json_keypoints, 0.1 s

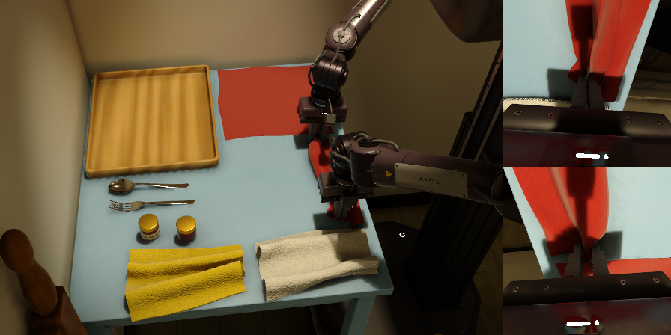R 264 -159 15, 6 0 -100, 100 0 6, 13. L 256 78 15, 0 0 -100, -100 0 0, 2. Base. Camera 548 810 1039, -8 -65 -75, -99 12 0
{"right": {"points": [256.7, -159.6, 134.4, 248.1, -159.4, 13.6, 280.7, -159.4, 15.7]}, "left": {"points": [256.6, 78.5, 134.8, 245.4, 77.9, 14.8, 267.4, 77.9, 14.8]}, "base": [0.0, 0.0, 0.000]}

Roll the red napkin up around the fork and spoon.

{"right": {"points": [256.4, -160.1, 133.4, 249.3, -160.4, 12.7, 279.0, -160.4, 14.6]}, "left": {"points": [255.6, 78.4, 135.3, 243.6, 78.9, 15.4, 267.1, 78.8, 15.3]}, "base": [0.0, 0.1, 0.000]}
